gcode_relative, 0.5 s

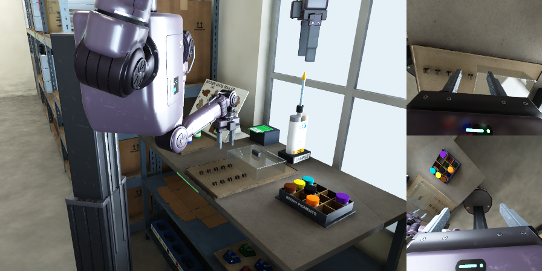R 443 28 541, 0 0 -100, 0 -100 0, 110. L 222 522 98, 0 0 -100, 72 69 0, 56. Base. Camera 325 -746 608, -15 93 -35, 99 16 1

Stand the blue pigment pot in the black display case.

T2 G91 G1 X-85.9 Y82.0 Z-0.1 A-0.2 B0.1 C14.3 S55.7
